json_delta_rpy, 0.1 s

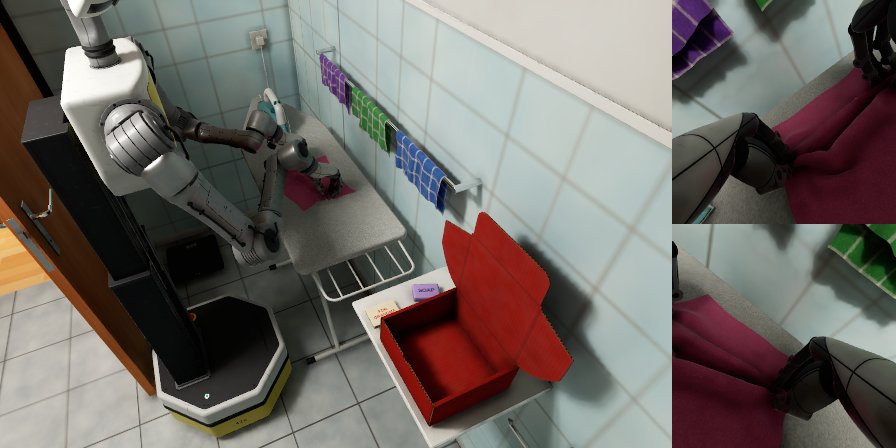R 554 10 36, -2 1 -100, 100 5 -2, 12, tips 17 39 135, 25 64 136, 6 69 135, -11 62 132. L 520 214 35, 2 1 -100, -100 -5 -2, 0, tips 18 -48 131, 25 -62 135, 7 -61 134, -11 -58 131. Base. Camera 183 -1079 999, 24 67 -70, 92 -39 -6

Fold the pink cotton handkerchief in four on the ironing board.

{"right": {"position": {"x": 0.3, "y": 0.5, "z": 0.4}, "rotation": {"roll": -0.1, "pitch": -0.3, "yaw": -0.2}, "grip": 0.05, "index": {"index_x": 0.0, "index_y": 1.1, "index_z": 0.4}, "ring": {"ring_x": 0.0, "ring_y": -1.5, "ring_z": 0.1}}}
